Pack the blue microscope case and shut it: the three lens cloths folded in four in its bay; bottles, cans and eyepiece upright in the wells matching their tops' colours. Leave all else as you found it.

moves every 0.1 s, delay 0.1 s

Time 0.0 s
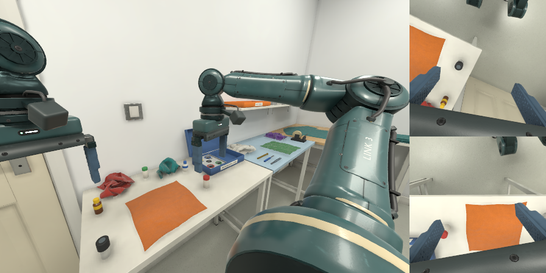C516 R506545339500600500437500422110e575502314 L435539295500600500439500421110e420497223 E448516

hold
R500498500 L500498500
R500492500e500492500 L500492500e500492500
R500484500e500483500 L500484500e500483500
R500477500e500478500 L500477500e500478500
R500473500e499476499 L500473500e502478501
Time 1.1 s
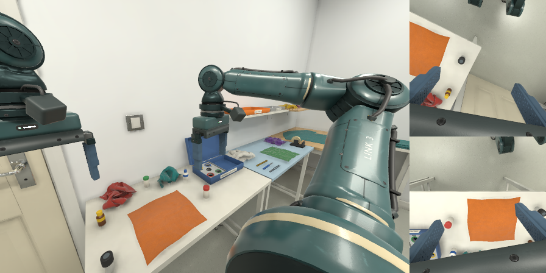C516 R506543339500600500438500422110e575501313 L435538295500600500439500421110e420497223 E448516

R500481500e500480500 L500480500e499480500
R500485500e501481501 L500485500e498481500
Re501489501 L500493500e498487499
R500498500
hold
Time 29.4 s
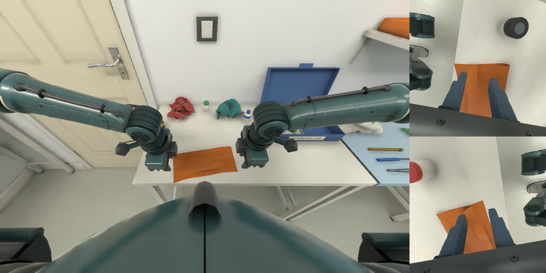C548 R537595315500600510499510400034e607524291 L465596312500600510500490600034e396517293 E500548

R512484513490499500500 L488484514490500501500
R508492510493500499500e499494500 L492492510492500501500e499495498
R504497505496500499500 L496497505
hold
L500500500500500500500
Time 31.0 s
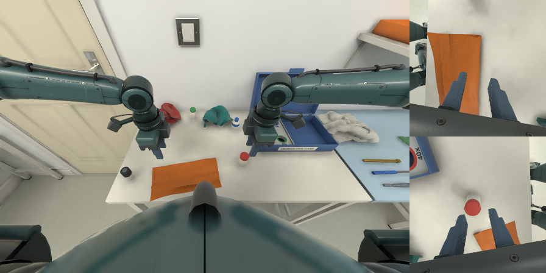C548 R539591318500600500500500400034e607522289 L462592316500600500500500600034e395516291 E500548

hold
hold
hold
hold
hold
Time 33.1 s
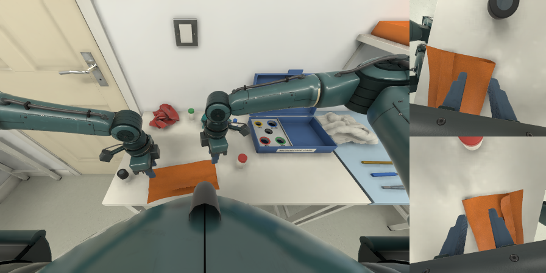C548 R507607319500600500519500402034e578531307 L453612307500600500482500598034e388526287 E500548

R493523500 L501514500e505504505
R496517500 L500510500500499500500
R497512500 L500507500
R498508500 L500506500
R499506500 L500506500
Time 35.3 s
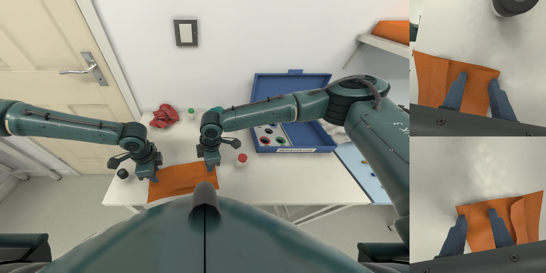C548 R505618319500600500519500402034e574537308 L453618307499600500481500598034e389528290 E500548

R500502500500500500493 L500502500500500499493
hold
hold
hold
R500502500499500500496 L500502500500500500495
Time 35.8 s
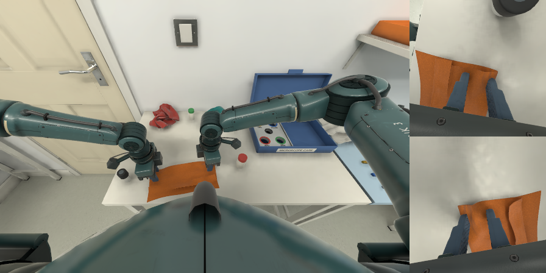C548 R505618319500600501518501402027e574537308 L453618307500600500481500598027e389528289 E500548

Re500498500
hold
hold
hold
R500502500500500500494 L500502500500500500495
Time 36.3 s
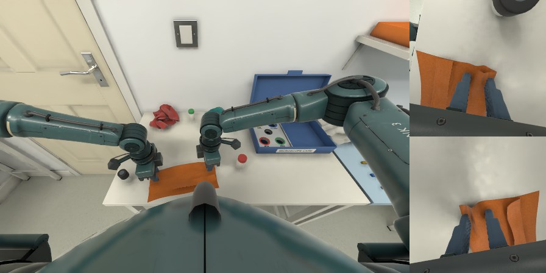C548 R505619319500600500518500402019e574537308 L453619307500600500481500598018e389529290 E500548

hold
hold
hold
R501502500500500500495 L499502500500500500494
hold
hold
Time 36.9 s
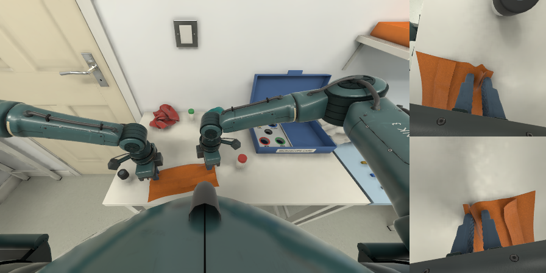C548 R505619319500600500519500402012e574537308 L453619307500600500482500598012e389529290 E500548

hold
R500502500500500500495 L499502500499500500495
hold
L499502500500500500503
hold
L499502500500500501495
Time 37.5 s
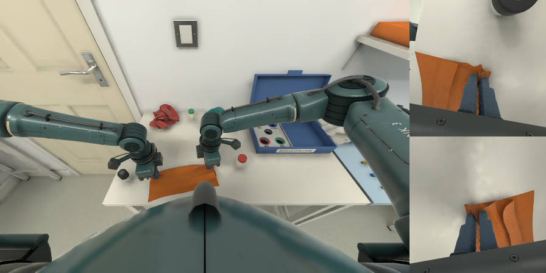C548 R505619319500600500518500402007e574537308 L453619308500600500482500598006e389529289 E500548

hold
hold
hold
hold
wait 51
R501496499 L499497498
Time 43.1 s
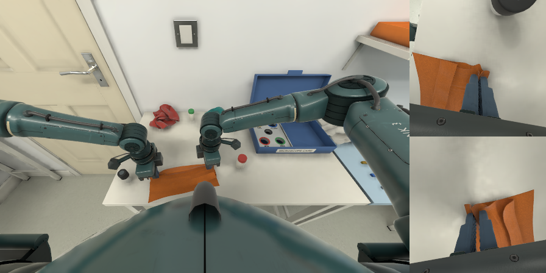C548 R505619319500600500519500402007e574537308 L453619308500600501482499598002e389529290 E500548

R501489498 L499490497
R501480496 L500481497
R501474494500500500495 L500475497
R502471492500502500500 L501472497500502500500
R504472490500504500500e507481497 L502472497499503500500
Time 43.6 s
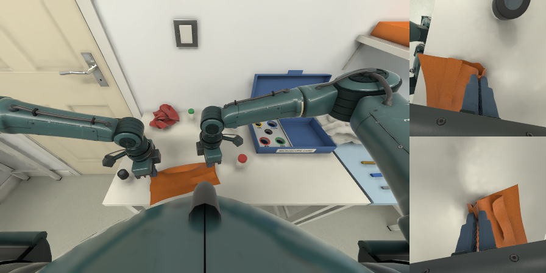C548 R505609317500600500518500402005e577532307 L453610306500600500482500598002e387524286 E500548

R505473489500504500500 L503473497499504500500
R506473488499504499500 L504473496500505500500e501485496
R505473488499505499500 L504473497500505500500
R505474488500505500500 L504474497500505500500
R506474488500505500500 L503474497500505500500
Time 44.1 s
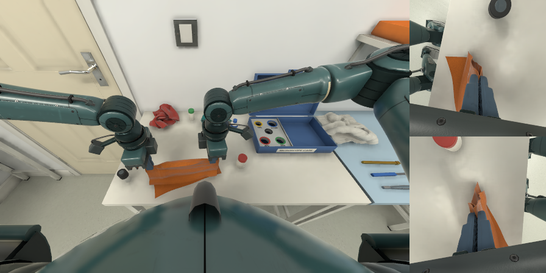C548 R507594310500600500509500400003e581522305 L455595304500600500490500599002e386517284 E500548

R506474488499505500500 L503473497500505500500
R505476489499504500500 L503476497500505501500
R504480491500503499500 L503480497500504501500
R503485493500503499500 L502485498500503500500
R502490495 L501489499500502500500
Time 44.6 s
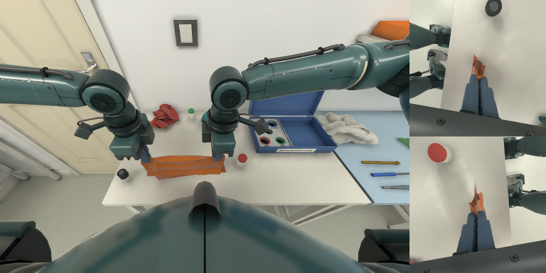C548 R510581304500600500501500400003e584516303 L457581303500600500499500600002e386512282 E500548

R502495498500501500500
L500498500
R500500500
hold
hold
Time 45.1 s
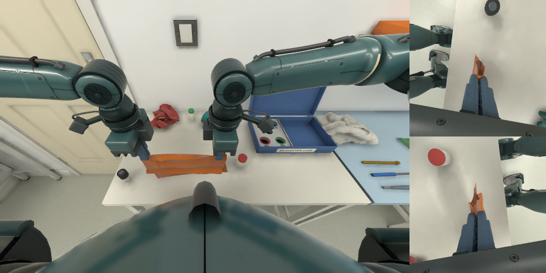C548 R510579303500600500500500400003e585515302 L457580303500600500500500600002e386511282 E500548

hold
hold
hold
R501504504e499499500 L500505504
R500509508 L500509508
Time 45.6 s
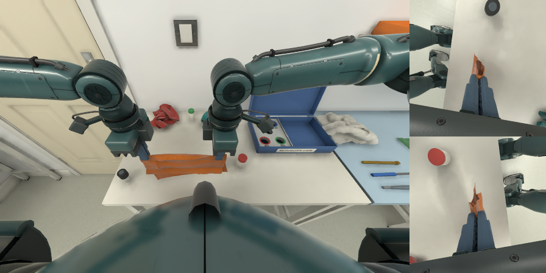C548 R510580304500600500500500400003e585515302 L457580303500600500500500600002e387512282 E500548

R500513512 L499514512e504503505
R500517515 L499517514e506504507
R500518517 L500518516
R500518517 L500519517
R500518518 L500518517
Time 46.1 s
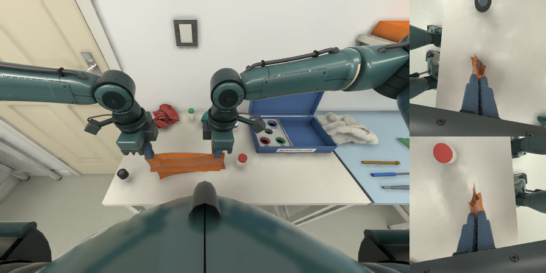C548 R510588311500600500501500400003e583520304 L457588310500600500500500600002e389515286 E500548

R500518518 L500517518
R500518518 L500517518
R500517519 L500517518
R500517518 L500517519
R500517518 L500517519
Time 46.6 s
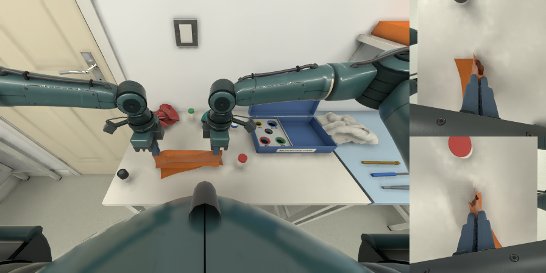C548 R510597321500600500501500400003e581526306 L457598319500600500500500600002e393520291 E500548

R499517518e493508503 L500517518
R499517519e492507503 L500517518
R500517518 L500517518
R500518518 L500517518e509507508
R499518518 L501517518e511507509
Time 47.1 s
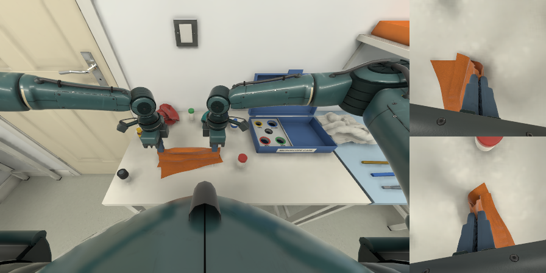C548 R510606331500600500501500400003e578531307 L457607329500600500500500600002e397524295 E500548

R499518517 L500517517e510508508
R500516515500501501500 L500516515500500499500
R500514512 L500514512
R500511510 L501511509
R500508507 L500508507
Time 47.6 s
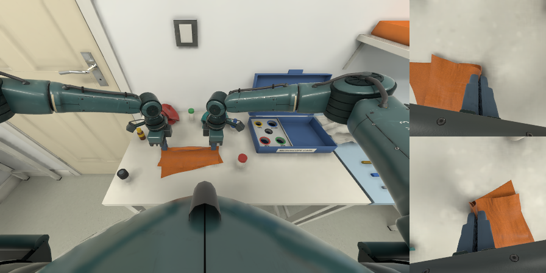C548 R510615339500600500500500400003e574537308 L457616337500600500500500600002e401529299 E500548

hold
R500502501
L500501500
hold
hold
R500503500 L500503500
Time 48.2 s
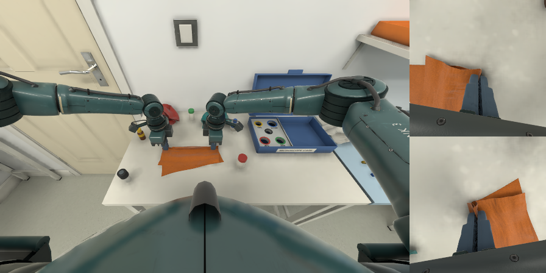C548 R510616340500600500500500400003e574538308 L457617339500600500500500600002e402530299 E500548

R500505500 L500505500
R500506499 L500505500
R501506500500500499510 L500503500500500500510
R502506501500500499506 L500502499500500500507
R500502503500500500504 L500501498500500500506
